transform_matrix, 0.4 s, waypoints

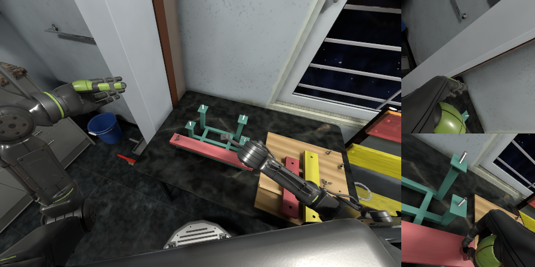R 375 -253 95, 1 1 -100, 67 -74 0, 0, tips 2 43 120, 18 51 123, 7 45 63, -11 43 56, -22 42 51. L 476 154 433, 36 -93 -11, -84 -37 40, 96, tips 15 12 123, 21 -106 124, 4 -106 125, -13 -107 122, -28 -104 102. Base. Head -8 52. Camera 97 -11 666, 61 -9 -79, -14 -99 0
right matrix: 0.742 0.670 0.014 0.375 0.670 -0.742 0.006 -0.253 0.015 0.005 -1.000 0.095; gripper: 0.000; thumb: 0.002 0.043 0.120; index: 0.018 0.051 0.123; middle: 0.007 0.045 0.063; ring: -0.011 0.043 0.056; little: -0.022 0.042 0.051
left matrix: 0.410 -0.839 0.358 0.476 0.052 -0.371 -0.927 0.154 0.911 0.399 -0.108 0.433; gripper: 0.096; thumb: 0.015 0.012 0.123; index: 0.021 -0.106 0.124; middle: 0.004 -0.106 0.125; ring: -0.013 -0.107 0.122; little: -0.028 -0.104 0.102
base: 0.000 0.000 0.000
head: -0.141 0.908

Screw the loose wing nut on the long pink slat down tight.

right matrix: 0.431 0.903 0.002 0.371 0.903 -0.431 -0.004 -0.253 -0.003 0.004 -1.000 0.099; gripper: 0.015; thumb: 0.012 0.025 0.124; index: 0.016 0.069 0.125; middle: 0.006 0.044 0.073; ring: -0.011 0.041 0.062; little: -0.021 0.040 0.057
left matrix: 0.409 -0.839 0.359 0.476 0.053 -0.370 -0.927 0.154 0.911 0.398 -0.107 0.433
